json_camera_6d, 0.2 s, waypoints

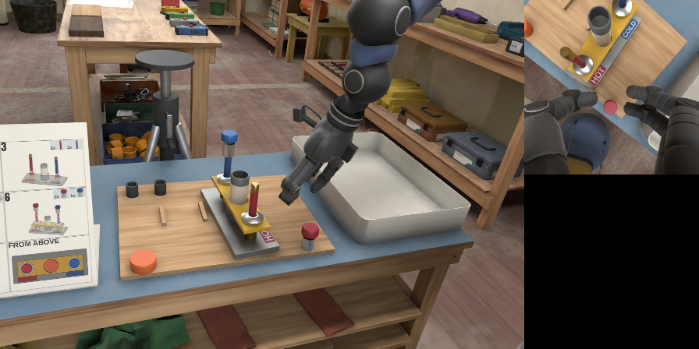R 74 33 861, -35 70 62, 59 -36 73, 41, tips 0 -32 158, 15 31 160, -15 31 160. Camera 582, 9 -86 -50
{"arm": {"position": [0.074, 0.033, 0.861], "rotation": [-0.731, -0.618, 0.289, 0.588, -0.356, 0.726], "gripper": 0.041, "thumb": [0.000, -0.032, 0.158], "index": [0.015, 0.031, 0.160], "middle": [-0.015, 0.031, 0.160]}}

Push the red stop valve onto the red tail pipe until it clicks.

{"arm": {"position": [0.098, 0.082, 0.864], "rotation": [-0.734, -0.611, 0.296, 0.588, -0.353, 0.728], "gripper": 0.041, "thumb": [0.000, -0.033, 0.158], "index": [0.015, 0.031, 0.159], "middle": [-0.015, 0.031, 0.160]}}
